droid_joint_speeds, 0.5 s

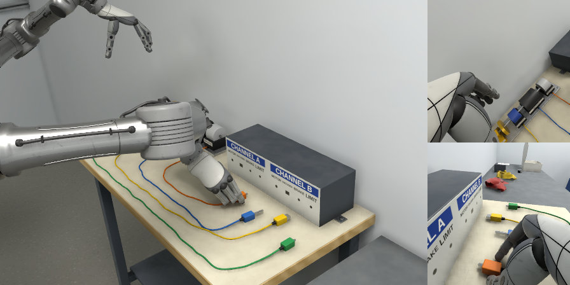R joints 85 28 -92 82 -127 98 -9, 682 -96 17, 50 3 -86, 6 -100 0, 14, tips 15 29 134, 16 72 136, 7 47 81, -11 43 72. L joints 47 81 -14 133 77 -94 58, 543 349 317, 0 0 -100, -100 0 0, 104, tips 9 10 133, 25 -112 135, 7 -113 135, -11 -113 131. Torso joints 703. Camera 302 -1044 703, 29 84 -46, 93 -37 -8

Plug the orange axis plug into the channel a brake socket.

[0.00, 0.00, 0.00, 0.00, 0.00, 0.00, 0.00, 0.95, 0.003, 0.012, 0.000, 0.002, -0.017, 0.000, 0.000, 0.000, 0.000, 0.000, 0.000, 0.000, 0.00, 0.00, 0.00, 0.00, 0.00, 0.00, 0.00, 0.00, 0.000, 0.000, 0.000, 0.000, 0.000, 0.000, 0.000, 0.000, 0.000, 0.000, 0.000, 0.000, 0.000]
